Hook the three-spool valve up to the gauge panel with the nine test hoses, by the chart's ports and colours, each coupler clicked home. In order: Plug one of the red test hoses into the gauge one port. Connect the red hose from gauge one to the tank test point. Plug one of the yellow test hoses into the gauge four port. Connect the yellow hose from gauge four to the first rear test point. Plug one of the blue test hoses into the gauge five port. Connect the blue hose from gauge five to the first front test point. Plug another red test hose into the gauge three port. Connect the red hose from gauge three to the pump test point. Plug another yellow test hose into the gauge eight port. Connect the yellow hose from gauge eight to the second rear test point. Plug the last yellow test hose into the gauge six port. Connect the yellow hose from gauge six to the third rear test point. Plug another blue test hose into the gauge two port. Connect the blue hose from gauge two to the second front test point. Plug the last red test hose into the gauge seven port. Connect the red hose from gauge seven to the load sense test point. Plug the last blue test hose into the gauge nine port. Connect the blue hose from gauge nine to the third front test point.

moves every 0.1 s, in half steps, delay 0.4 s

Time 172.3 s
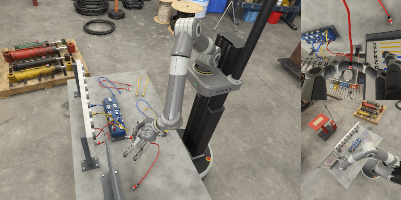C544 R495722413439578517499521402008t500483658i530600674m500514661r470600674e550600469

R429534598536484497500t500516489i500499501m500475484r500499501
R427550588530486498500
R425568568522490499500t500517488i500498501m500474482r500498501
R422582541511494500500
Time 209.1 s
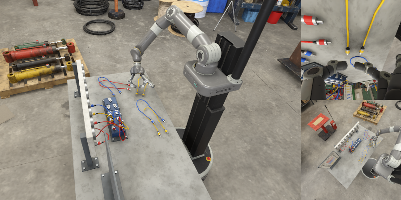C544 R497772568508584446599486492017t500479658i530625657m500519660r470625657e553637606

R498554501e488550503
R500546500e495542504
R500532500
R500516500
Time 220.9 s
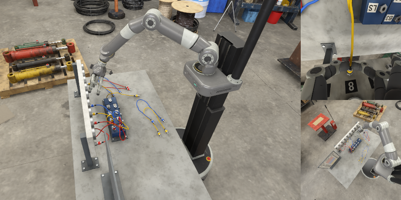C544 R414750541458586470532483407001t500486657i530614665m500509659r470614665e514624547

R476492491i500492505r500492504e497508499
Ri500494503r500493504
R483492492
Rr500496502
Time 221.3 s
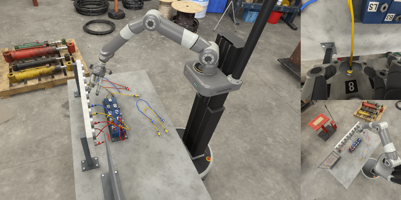C544 R413750541459586470532483407000t500486657i530605671m500510659r470605671e514625547

Ri500498501
hold
hold
R489492494
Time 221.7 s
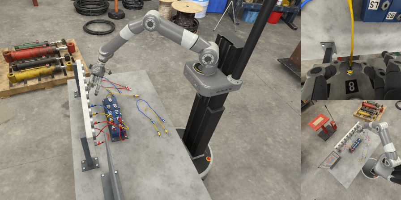C544 R412750541458586470532483407000t500486656i530597675m500510659r470597676e513626547

R496492495
R501492497
R506492499
hold
R504494500500500500500
hold
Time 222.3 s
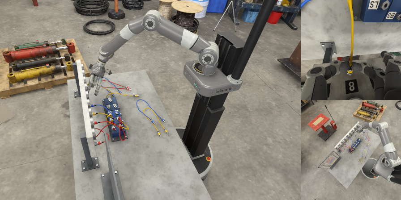C544 R412750541458586470532483407000t500486657i530596676m500510659r470595676e514625548

hold
Rt500516490i500502499m500475482r500503499
Rt500507495i500513492m500488491r500514492
R504494500t500496500i500517490m500504499r500523486
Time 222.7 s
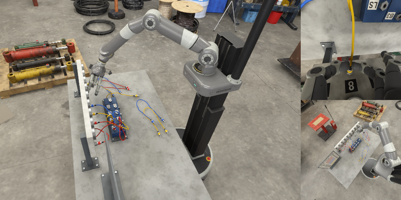C544 R412750541458586470532483407000t500486657i530596676m500509659r470595676e514624548

Rt500493501i500522485m500510501r500519488
Rt500492501i500516489m500511501r500516489
Ri500512491r500511491
Rt500497500i500507494m500503500
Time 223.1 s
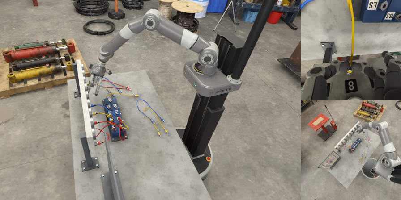C544 R412750541458586470532483407001t500485657i530602673m500510659r470602673e514624547

Rt500499500i500504496
R509488505t500501500m500499500
R522464515
R549452522498504496500
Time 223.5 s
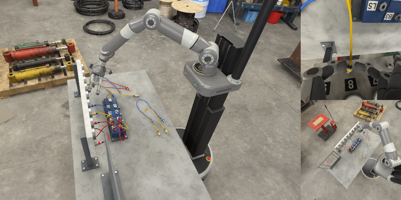C544 R413749541458586470532483407019t500478658i530621660m500520660r470622659e514624548

R584458529496510491500
R600474529493526488500e548426514
R593488523489548485500i500500501e545436509
R578498514487562486500e538448497
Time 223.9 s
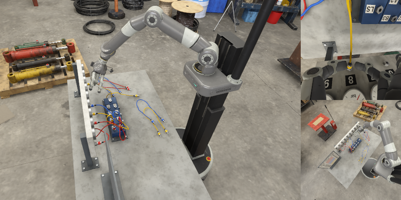C544 R416744543458586470532483407018t500478658i530624657m500520660r470625657e516620548

R563500510489566490500
R553500507492566491500i500499501
R549500507494564492500
R546502506497564493500
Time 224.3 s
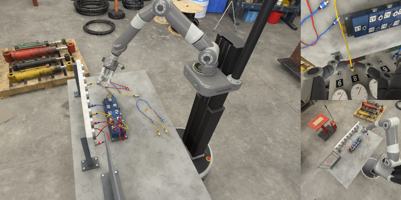C544 R436739548458587476504475403018t500479658i530625656m500519660r470625657e526604551

R547502508499562492500
R544504507501558493500
R538504503502552495500e500486445
R539506505502550495500e500492454
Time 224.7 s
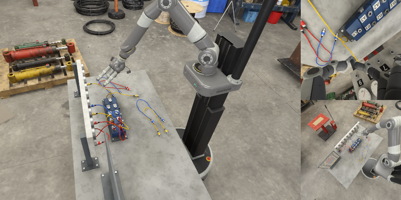C544 R448739550455589492455470416018t500479658i530624657m500519660r470625657e532596548

R542506506504554494500e498496466
R546510506505558491500e494500466
R544512505506560493500e490506467
R541514504506562493500
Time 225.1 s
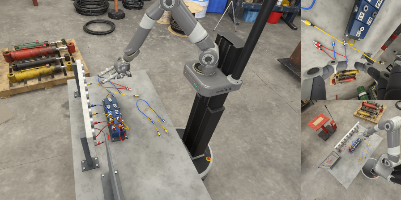C544 R457740552459591511422472444018t500479658i530624657m500519660r470625657e534592540

R540516507506564493500
R538520507508564492500
R535524506508566492500
R533526505508568492500
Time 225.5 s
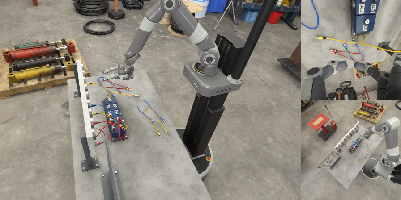C544 R467742554473592529404477483018t500479658i530624657m500519660r470625657e533591532

R532528508506570493500
R530530509506572493500
R528532510506576493500e461556521
R528536510505578491500
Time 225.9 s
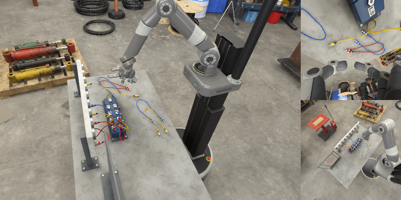C544 R476746556496591542407481532018t500479658i530624657m500519660r470625657e529596529

R529544511502580488500
R532552512501578487500
R529562511501560487500
R524564509500540489500
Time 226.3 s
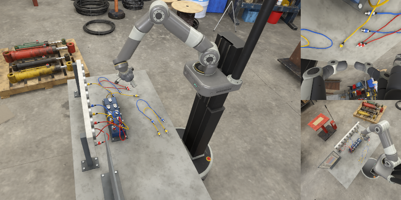C544 R484753558525589539439483577018t500479658i530624657m500519660r470625657e521606530

R515550504499520494500
R505532502e493528514
R500518500
R500510500
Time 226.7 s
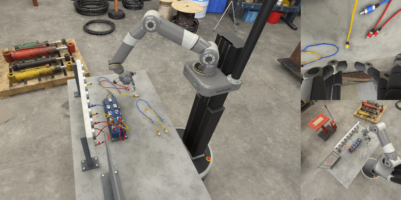C544 R491765560549584521483485597018t500479658i530624657m500519660r470625657e513623538

hold
R500500500
hold
hold
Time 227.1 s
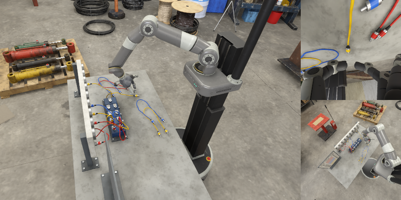C544 R492771560552583518488486598018t500479658i530624657m500519660r470625657e510631542

R500516500
R498532501498498501500
R497542499498496501500
R497544499501494502500
R500544500
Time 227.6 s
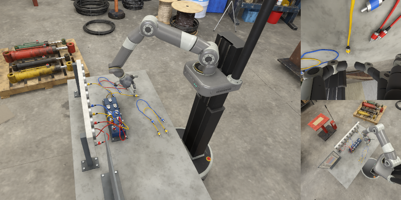C544 R492772560552584518488486598018t500479658i530624657m500519660r470625657e510631542

R500540500501498502500
R500532500
R500520500
R500510500
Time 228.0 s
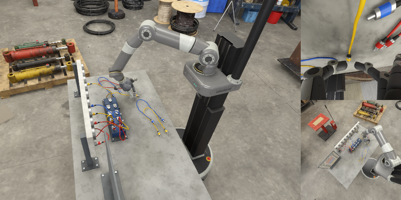C544 R491781560551584519485486598018t500479658i530624657m500519660r470625657e508638541

hold
Rt500499501
Rt500503501m500495500
hold
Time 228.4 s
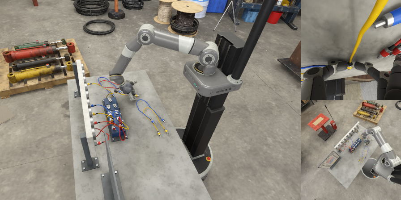C544 R491787560550584520485486598017t500479657i530624657m500519660r470625657e507644541

Rm500495500
Rt500503501m500495500
Rt500501500m500495497r500499501
Rt500507496i500497503m500484490r500495505
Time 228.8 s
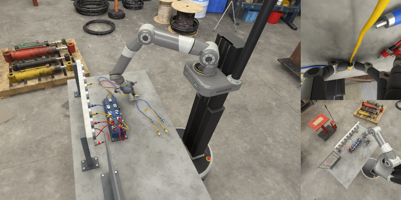C544 R492787560550584519485487598014t500481656i530624657m500518660r470625657e507644541

Rt500514492i500493506m500475483r500493506
Rt500516490i500491508m500473480r500493506
R499498503t500518490i500492507m500471480r500492506
R501492502i500492506r500492506
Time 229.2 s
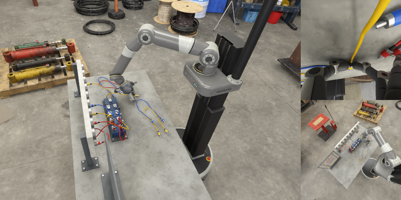C544 R491787560550584519485486598009t500482657i530624657m500514660r470625657e507644541

R501482502t500518489i500492506r500492506
R500474500i500494504m500474482r500492505
R500464500t500515490i500493505m500479487r500492505
R502450499t500512492i500494504m500484491r500492505e511456506
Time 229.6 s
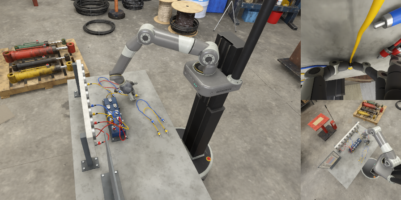C544 R491787560550584520485486598008t500482658i530616665m500513660r470616664e507644541

R500440500t500510494i500495503m500487494r500492505
R501440502i500499500r500492504
R502452499i500502499m500487493r500496502
R499466498t500509494i500499500r500498501
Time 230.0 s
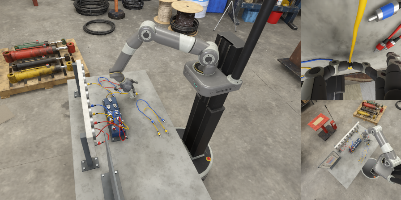C544 R491780560550584520485486598008t500482658i530608670m500513660r470606671e508639540

R500482500r500498501
Ri500498501
Ri500497501r500499500
R500500500i500496502r500499500
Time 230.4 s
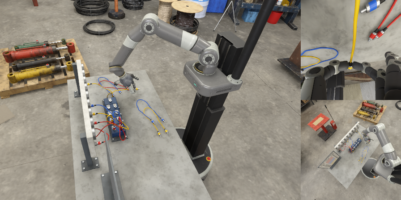C544 R492768560550584520485486598008t500482658i530606671m500513661r470598675e511628541

hold
R497488493i500496502r500498501
R490466482
R480452459496488502500
R466450427490472507500
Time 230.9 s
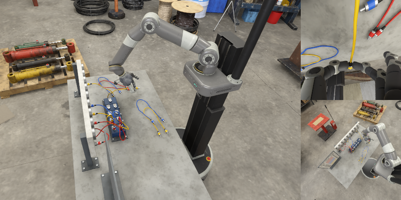C544 R492767560550584520485486598008t500482658i530601674m500514661r470597676e512626541

R463456414483462521500i500498501
R468464422476456535500t500511493m500484490e549412503
R474468435467458545500t500513492m500481488
R475470443462462549500t500514491i500499500m500478486
